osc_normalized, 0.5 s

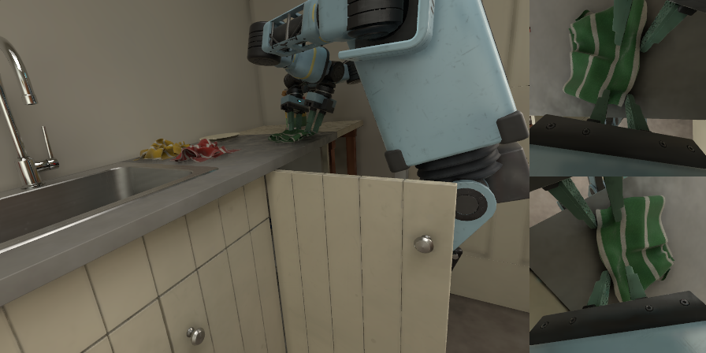R 429 -145 942, -11 37 -92, 34 89 32, 29. L 341 -112 943, 32 22 -92, -32 -89 -33, 29. Base. Camera -90 838 1064, 56 -79 -26, -83 -55 -12

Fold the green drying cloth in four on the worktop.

[-0.024, -0.095, 0.040, -0.183, 0.069, -0.001, 0.48, -0.036, -0.089, 0.040, -0.181, 0.072, 0.002, 0.48, 0.000, 0.000, 0.000]
